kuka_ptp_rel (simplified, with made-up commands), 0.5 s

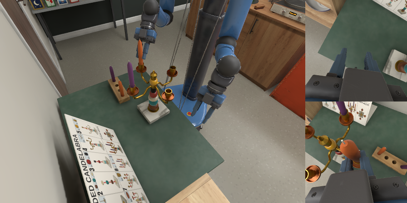R joints -28 5 121 -1 -83 0, 521 12 1054, 60 30 -74, 45 -89 0, 20. L joints 26 9 104 11 -85 -19, 549 401 969, 50 4 -87, 9 -100 1, 43. Torso joints 761. Base. Camera 950 536 1519, -44 -46 -77, -72 69 0

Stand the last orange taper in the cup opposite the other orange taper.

R: PTP_REL {A1 -0.01, A2 -0.05, A3 -0.02, A4 0.00, A5 0.08, A6 0.01}
R: GRIP(34.5)
